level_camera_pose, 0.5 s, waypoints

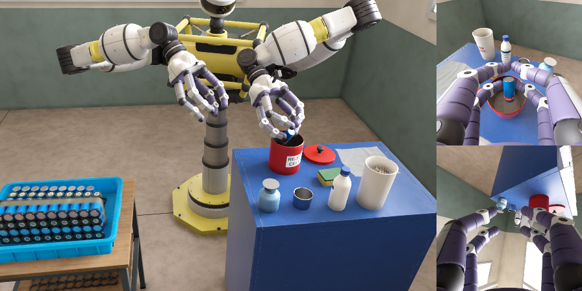R -6 630 1210, 55 64 -53, 56 18 81, 60, tips 30 -43 235, 29 42 235, -29 43 235, -29 -42 235. L 290 685 1178, 45 47 -76, -86 0 -51, 0, tips 29 16 229, 29 -8 226, -29 -26 233, -29 26 233. Camera 1008, 2 55 84, 100 -3 0
R499657553555564447556518581060t500500500i500500500m500500500r500500500 L573671545545547424414500449000t500500500i500500500m500500500r500500500

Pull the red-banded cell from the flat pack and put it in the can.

R499657552556564447556518581060t500501500 L573675545545547424414500449000i500502499m500521492r500480493
